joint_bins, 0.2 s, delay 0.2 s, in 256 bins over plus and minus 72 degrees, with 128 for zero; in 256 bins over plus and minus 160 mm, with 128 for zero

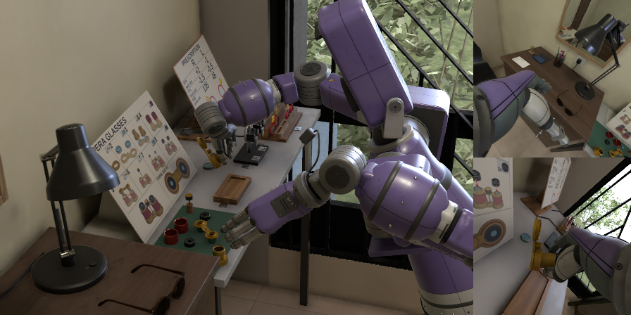R joints 121 39 -108 76 63 -104 115, 573 -353 93, -15 -12 -98, 14 -99 11, 14, tips 19 33 124, 25 66 126, 6 57 123, -10 43 56. L joints 102 138 -38 134 122 -61 81, 296 363 382, 48 -57 -67, -62 -76 20, 96, tips 15 12 123, 21 -106 124, 4 -106 125, -13 -107 122. Torso joints 418. Base. Camera -33 1544 1169, 26 -84 -48, -96 -28 -2

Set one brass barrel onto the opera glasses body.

129 133 127 138 122 133 120 0 128 128 128 128 128 128 128 128 128 128 128 128 128 128 128 128 128 128 128 255 128 128 128 128 128 128 128 128 128 128 128 128 128 128 128 128
